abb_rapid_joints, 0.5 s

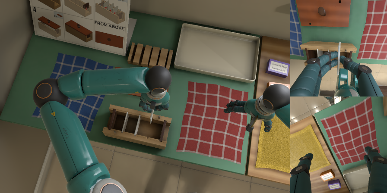R joints 105 34 -82 80 98 -83 -23, 507 -12 166, 0 0 -100, 0 100 0, 126, tips 0 -75 146, 12 74 147, -12 74 147. L joints 64 80 -42 123 -85 98 -14, 371 287 177, -6 1 -100, 31 -95 -3, 0, tips 0 9 145, 12 -8 146, -12 -7 147. Torso joints 464. Base. Camera 129 166 1121, 26 17 -95, 51 -86 -1
T_ROB_R: MoveAbsJ [105.0,34.4,-82.1,80.4,97.5,-83.5,-22.5], vmax, fine, tool0;
T_ROB_R: g_MoveTo 126.1;
T_ROB_R: Set_thumb [0.0,-74.9,145.6];
T_ROB_R: Set_index [11.5,73.6,146.7];
T_ROB_R: Set_middle [-11.5,73.6,146.7];
T_ROB_L: MoveAbsJ [64.0,79.7,-42.0,123.0,-85.3,97.8,-13.7], vmax, fine, tool0;
T_ROB_L: g_MoveTo 0.0;
T_ROB_L: Set_thumb [0.0,9.0,145.1];
T_ROB_L: Set_index [11.5,-7.8,146.2];
T_ROB_L: Set_middle [-11.5,-7.4,146.6];
Set_torso [464.2];
Set_base [0.0,0.0,0.0];

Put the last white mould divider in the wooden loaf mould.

T_ROB_R: MoveAbsJ [105.1,34.4,-82.1,80.6,97.5,-83.5,-22.4], vmax, fine, tool0;
T_ROB_L: MoveAbsJ [59.4,80.8,-42.6,132.2,-86.9,94.4,-6.9], vmax, fine, tool0;
T_ROB_L: Set_thumb [0.0,-6.3,138.0];
T_ROB_L: Set_index [11.5,2.9,141.2];
T_ROB_L: Set_middle [-11.5,4.4,141.2];
Set_base [-0.1,0.1,0.0];
